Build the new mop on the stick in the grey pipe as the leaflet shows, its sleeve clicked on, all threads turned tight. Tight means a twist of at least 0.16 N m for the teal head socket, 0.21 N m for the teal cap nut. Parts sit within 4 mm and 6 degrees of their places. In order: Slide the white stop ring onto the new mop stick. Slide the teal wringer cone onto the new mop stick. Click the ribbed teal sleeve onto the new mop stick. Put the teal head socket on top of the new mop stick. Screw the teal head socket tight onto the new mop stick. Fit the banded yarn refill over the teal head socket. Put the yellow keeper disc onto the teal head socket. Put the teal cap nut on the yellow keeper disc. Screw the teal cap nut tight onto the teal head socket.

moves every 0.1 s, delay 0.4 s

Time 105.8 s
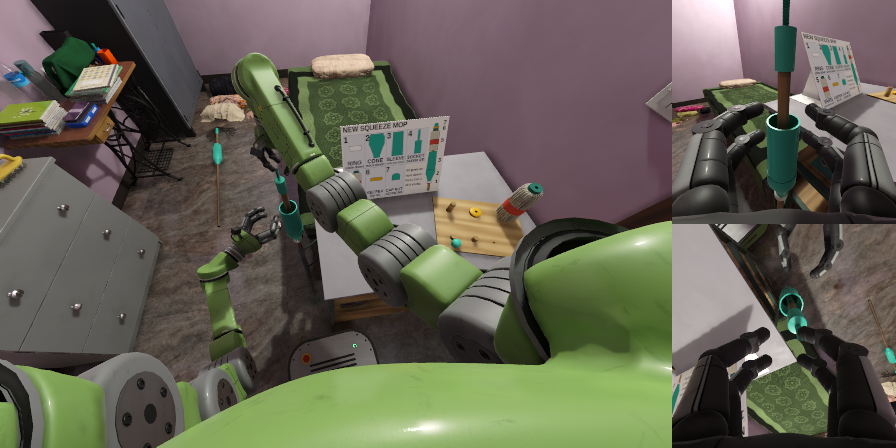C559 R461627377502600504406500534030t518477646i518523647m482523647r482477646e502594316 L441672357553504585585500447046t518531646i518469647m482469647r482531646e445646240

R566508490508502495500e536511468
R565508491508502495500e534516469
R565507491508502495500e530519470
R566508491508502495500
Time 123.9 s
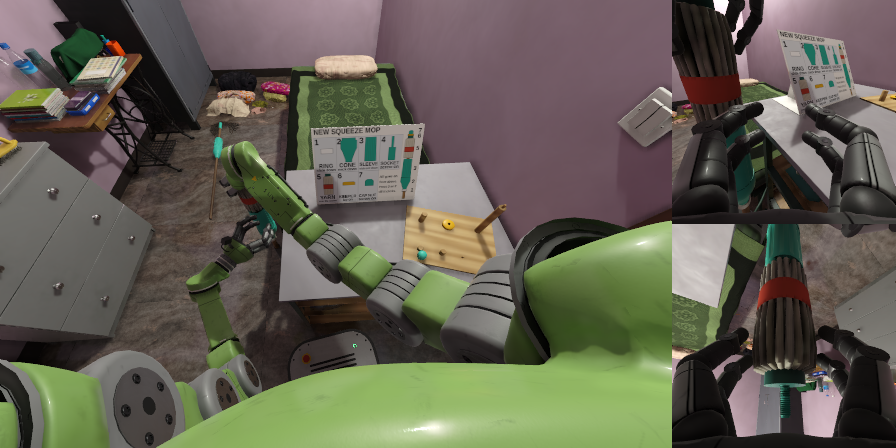C559 R423649380464581546422501438081t519451646i518548647m482548647r482452647e500613298 L436672350553504585585500447046t518531646i518469647m482469647r482531646e446646237

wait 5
R502497497
R506488492
R512477486t500506500i500498500m500497500r500502500
R521467480500501500500t500512500i500492500m500491500r500508500
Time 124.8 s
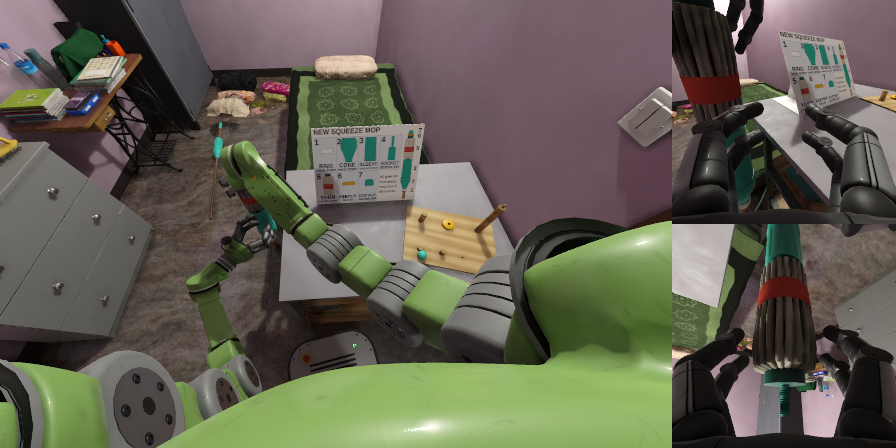C559 R423648380464581547422501438088t519448646i518552647m482552646r482448647e500613298 L436672350553504585585500447046t518531646i518469647m482469647r482531646e446646237

R530464477498503500500t500514500i500488500m500488500r500512500
R544474482495506501500t500508500i500488500m500488500r500512500
R556489490492509502500i500488500m500488500r500512500
R564502497490512502500t500503500i500495500m500495500r500505500
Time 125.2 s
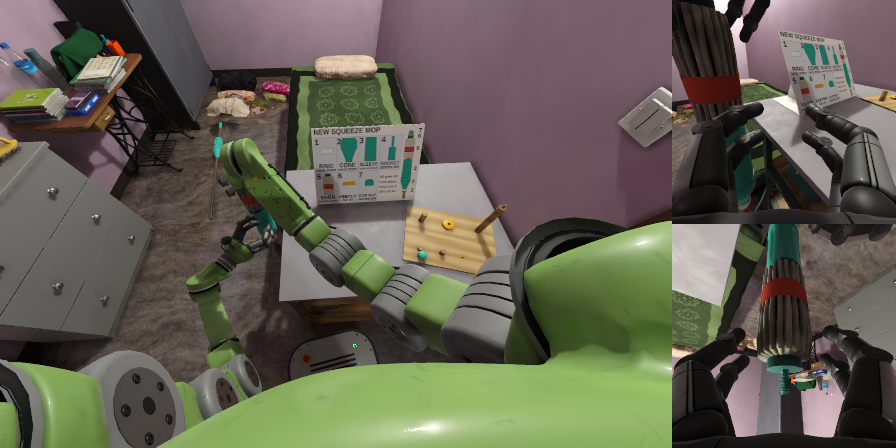C559 R426642376464581547422501438084t519451646i518551647m482550646r482449647e502614296 L436672350553504585585499447046t518531646i518469647m482469647r482531646e446646237

R566507499489513502500t500504500i500495500m500495500r500505500
R566508500490514502500t500505500i500496500m500497500r500504500
R566508499490514502500t500501500i500498500m500498500r500502500
R566508499490514502500t500505500i500492499m500492499r500508499
